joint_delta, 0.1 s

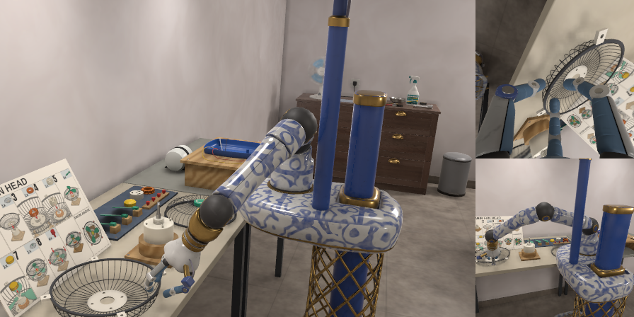R joints -105 67 -39 72 4 44 82, 259 581 63, 54 4 -84, 84 5 54, 34, tips 0 -25 146, 21 12 146, -21 12 146. Torso joints 574. Base. Camera -200 1497 682, 28 -92 -28, -95 -30 4

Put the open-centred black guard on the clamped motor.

R513519507498502476497491t500505500i496498500m504498500 B500500500
